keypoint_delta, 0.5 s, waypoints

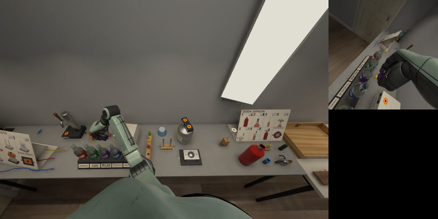R -400 691 404, 0 100 0, -100 0 3, 19, tips 19 40 148, 28 78 150, 5 79 149, -16 75 145. Base. Head 51 46. Camera 982, 0 72 69, 100 0 0

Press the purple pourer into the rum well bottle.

R453501470484499502515499500t503516495i499486496m500498499r500500500 B500500500 E501500
